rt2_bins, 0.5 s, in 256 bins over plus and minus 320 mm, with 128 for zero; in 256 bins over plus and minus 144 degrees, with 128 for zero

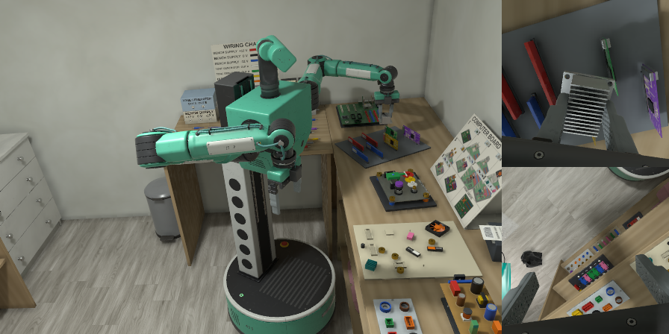R 382 -453 359, 0 0 -100, 0 100 0, 110. L 306 615 148, 0 -1 -100, 87 49 0, 37. Base. Camera 936 -1310 1085, -53 68 -51, 82 56 -11

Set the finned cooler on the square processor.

0 128 128 128 128 128 128 0 96 178 128 128 128 128 186 128 128 128
